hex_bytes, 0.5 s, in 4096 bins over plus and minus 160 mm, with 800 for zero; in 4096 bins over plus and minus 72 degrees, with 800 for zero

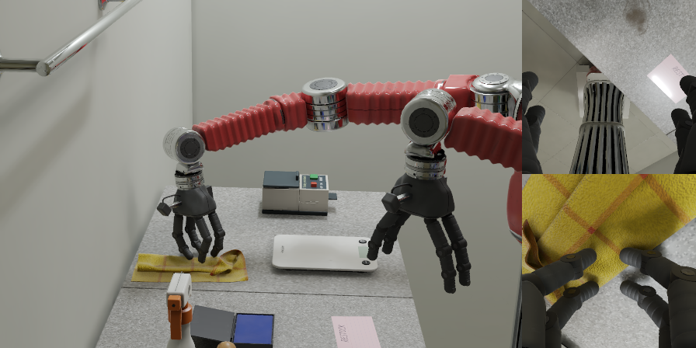R -114 768 1697, 15 99 -7, -72 16 67, 20, tips 18 -19 146, 18 18 146, -18 19 147, -18 -19 147. L 250 567 1220, 0 100 0, -68 0 74, 126, tips 18 74 147, 18 -74 147, -18 -74 147, -18 74 147. Camera 1656, 1 33 94, 100 -2 0

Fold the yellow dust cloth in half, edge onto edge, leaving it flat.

7FE7A68157C4819801A5C8007768008008BB80580088380480077D803800800800800800800000800800800800800800800800800800800800
